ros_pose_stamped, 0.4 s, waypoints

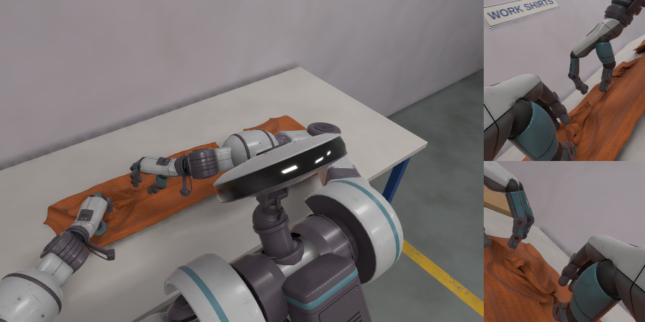R 700 69 878, 38 26 -89, 71 53 46, 29, tips 21 33 153, 30 83 155, 6 83 154. L 645 225 874, 46 -30 -84, -68 49 -55, 31, tips 21 -32 153, 30 -84 155, 6 -84 154. Base. Camera -195 379 1792, 59 -47 -66, -59 -80 4
right_pose: {position: {x: 0.7000, y: 0.0692, z: 0.8782}, orientation: {x: 0.438, y: 0.868, z: 0.205, w: 0.114}}
right_gripper: {position: 0.0293}
right_thumb: {thumb_x: 0.0214, thumb_y: 0.0331, thumb_z: 0.1533}
right_index: {index_x: 0.0300, index_y: 0.0828, index_z: 0.1545}
right_middle: {middle_x: 0.0060, middle_y: 0.0828, middle_z: 0.1542}
left_pose: {position: {x: 0.6445, y: 0.2245, z: 0.8744}, orientation: {x: -0.438, y: 0.852, z: -0.250, w: 0.140}}
left_gripper: {position: 0.0314}
left_thumb: {thumb_x: 0.0208, thumb_y: -0.0322, thumb_z: 0.1530}
left_index: {index_x: 0.0301, index_y: -0.0839, index_z: 0.1545}
left_middle: {middle_x: 0.0059, middle_y: -0.0841, middle_z: 0.1543}
base: {forward: 0.0000, left: 0.0000, turn_left: 0.000}

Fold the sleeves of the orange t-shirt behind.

right_pose: {position: {x: 0.7032, y: 0.0207, z: 0.9013}, orientation: {x: 0.382, y: 0.910, z: 0.141, w: 0.076}}
right_thumb: {thumb_x: 0.0213, thumb_y: 0.0331, thumb_z: 0.1533}
right_index: {index_x: 0.0300, index_y: 0.0826, index_z: 0.1546}
right_middle: {middle_x: 0.0061, middle_y: 0.0829, middle_z: 0.1541}
left_pose: {position: {x: 0.6359, y: 0.2268, z: 0.9010}, orientation: {x: -0.407, y: 0.892, z: -0.171, w: 0.095}}
left_gripper: {position: 0.0360}
left_thumb: {thumb_x: 0.0209, thumb_y: -0.0293, thumb_z: 0.1530}
left_index: {index_x: 0.0302, index_y: -0.0865, index_z: 0.1546}
left_middle: {middle_x: 0.0059, middle_y: -0.0867, middle_z: 0.1543}
base: {forward: 0.0001, left: 0.0000, turn_left: 0.000}
